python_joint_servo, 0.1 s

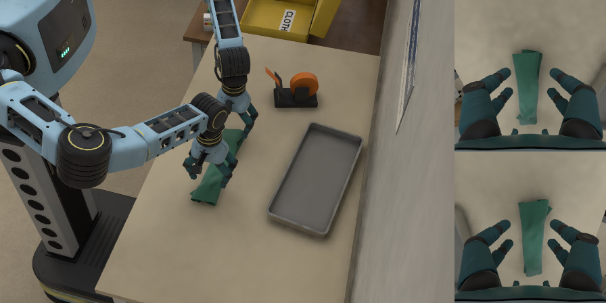R joints 85 28 -104 91 -95 73 67, 480 -94 75, 0 0 -100, -100 6 0, 60, tips 19 -38 131, 19 38 131, -19 38 131, -19 -38 131. L joints 81 25 -99 86 -98 77 60, 489 77 76, 0 0 -100, 100 -6 0, 59, tips 19 38 131, 19 -38 131, -19 -38 131, -19 38 131. Torso joints 808. Base. Camera 750 -859 1145, -18 61 -77, 96 28 0
right.servo_j([1.480, 0.492, -1.820, 1.580, -1.658, 1.281, 1.168])
right.gripper.move(0.060)
right.move_thumb(0.019, -0.038, 0.131)
right.move_index(0.019, 0.038, 0.131)
right.move_middle(-0.019, 0.038, 0.131)
right.move_ring(-0.019, -0.038, 0.131)
left.servo_j([1.409, 0.435, -1.724, 1.506, -1.707, 1.343, 1.042])
left.gripper.move(0.059)
left.move_thumb(0.019, 0.038, 0.131)
left.move_index(0.019, -0.038, 0.131)
left.move_middle(-0.019, -0.038, 0.131)
left.move_ring(-0.019, 0.038, 0.131)
torso.move(0.808)
base.move(0.000, 0.000, 0.000)

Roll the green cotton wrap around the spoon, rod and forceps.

right.servo_j([1.475, 0.484, -1.823, 1.575, -1.664, 1.277, 1.173])
right.gripper.move(0.061)
right.move_thumb(0.019, -0.039, 0.131)
right.move_index(0.019, 0.039, 0.131)
right.move_middle(-0.019, 0.039, 0.131)
right.move_ring(-0.019, -0.039, 0.131)
left.servo_j([1.404, 0.427, -1.727, 1.501, -1.713, 1.337, 1.049])
left.gripper.move(0.061)
left.move_thumb(0.019, 0.039, 0.131)
left.move_index(0.019, -0.039, 0.131)
left.move_middle(-0.019, -0.040, 0.131)
left.move_ring(-0.019, 0.040, 0.131)
